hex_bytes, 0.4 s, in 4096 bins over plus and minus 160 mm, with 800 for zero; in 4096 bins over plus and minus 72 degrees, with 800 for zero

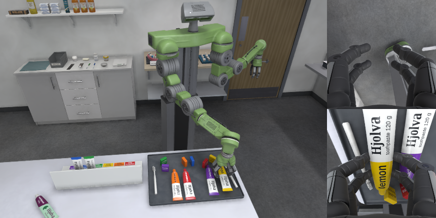R 302 961 838, 0 100 8, -100 0 -6, 36, tips 19 -26 146, 18 26 146, -18 24 146, -18 -24 146. L 745 819 1750, 0 100 0, -10 0 -99, 40, tips 18 28 147, 18 -28 147, -18 -28 146, -18 28 147. Base. Camera 1005, -1 55 84, 100 1 0

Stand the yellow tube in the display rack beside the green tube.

7B2C1956E800800800D448008008008008008008008008008008008007FB8007FD800800800AEC800800800800800800800800800800800800800800800
